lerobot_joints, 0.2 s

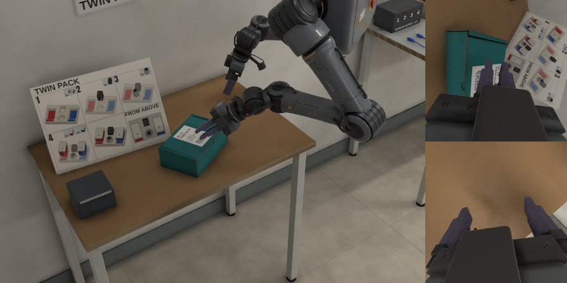R joints 2 14 -24 108 -60 -75 67, 411 -86 84, 34 15 -93, 37 -93 -1, 94. L joints -45 3 -15 133 42 -29 65, 314 296 145, 73 35 -58, 64 -5 77, 14. Torso joints 533. Base. Camera -421 1493 1203, 40 -68 -62, -88 -47 -5
{"right_j1.pos": 2.2, "right_j2.pos": 14.5, "right_j3.pos": -23.8, "right_j4.pos": 108.5, "right_j5.pos": -60.0, "right_j6.pos": -74.8, "right_j7.pos": 66.7, "right_grip.pos": 100, "left_j1.pos": -45.4, "left_j2.pos": 3.1, "left_j3.pos": -15.3, "left_j4.pos": 133.0, "left_j5.pos": 42.0, "left_j6.pos": -28.6, "left_j7.pos": 64.7, "left_grip.pos": 15, "t1.pos": 532.6, "forward.pos": 0.0, "left.pos": 0.0, "turn_left.pos": 0.0}

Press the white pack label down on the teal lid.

{"right_j1.pos": 2.2, "right_j2.pos": 14.3, "right_j3.pos": -23.4, "right_j4.pos": 108.4, "right_j5.pos": -60.4, "right_j6.pos": -75.0, "right_j7.pos": 66.7, "right_grip.pos": 100, "left_j1.pos": -40.2, "left_j2.pos": 10.3, "left_j3.pos": -8.5, "left_j4.pos": 133.5, "left_j5.pos": 33.2, "left_j6.pos": -47.2, "left_j7.pos": 72.5, "left_grip.pos": 15, "t1.pos": 532.1, "forward.pos": 0.1, "left.pos": 0.0, "turn_left.pos": 0.0}
